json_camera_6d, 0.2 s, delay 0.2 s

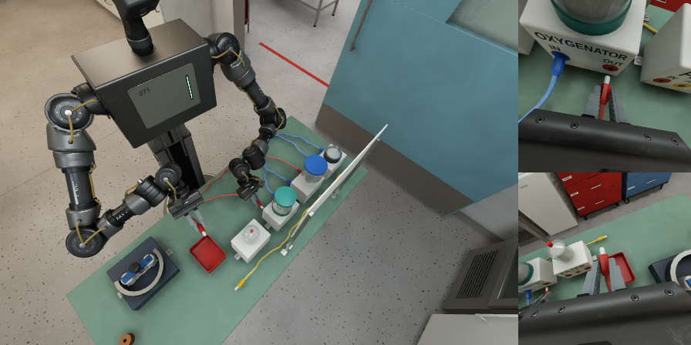R -210 188 842, 39 86 33, -80 49 -34, 16. L -6 140 1109, 37 76 54, -68 62 -39, 16. Base. Camera 1077, 6 -50 -87
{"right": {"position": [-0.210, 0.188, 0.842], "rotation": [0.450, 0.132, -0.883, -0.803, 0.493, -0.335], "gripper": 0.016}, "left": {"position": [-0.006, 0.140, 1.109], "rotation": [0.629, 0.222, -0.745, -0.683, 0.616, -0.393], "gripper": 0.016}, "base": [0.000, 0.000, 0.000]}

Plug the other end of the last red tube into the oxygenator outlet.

{"right": {"position": [-0.210, 0.188, 0.842], "rotation": [0.450, 0.132, -0.883, -0.803, 0.493, -0.335], "gripper": 0.000}, "left": {"position": [0.006, 0.151, 1.102], "rotation": [0.628, 0.232, -0.743, -0.688, 0.611, -0.391], "gripper": 0.000}, "base": [0.000, 0.000, 0.000]}
